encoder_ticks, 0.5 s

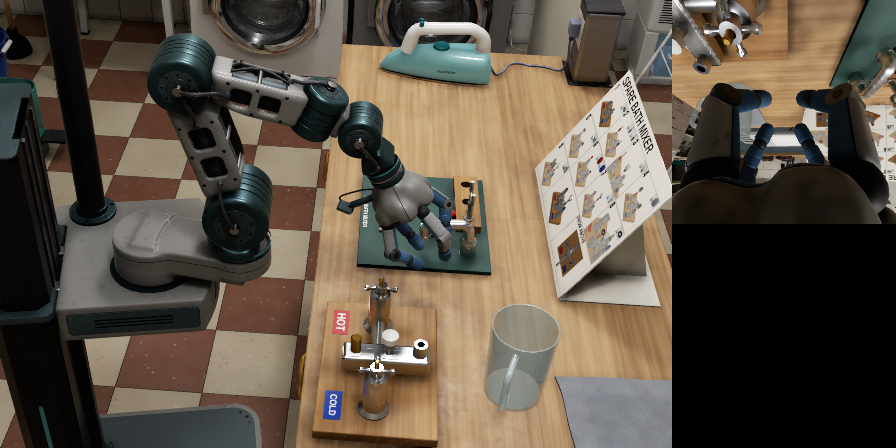R joints 19 -10 -25 139 4 36 -43, 539 -124 173, 49 -13 -87, 77 54 35, 51, tips 0 -35 157, 35 0 157, 0 35 157, -35 0 157. Torso joints 580. Base. Camera 187 -1316 1221, 12 77 -63, 99 -13 3
2267,1930,1769,3629,2088,2453,1563,51,0,-35,157,35,0,157,0,35,157,-35,0,157,580,0,0,2048

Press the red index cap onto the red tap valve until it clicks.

2109,1905,1859,3557,2090,2438,1722,51,0,-35,157,35,0,157,0,35,157,-35,0,157,580,0,0,2048
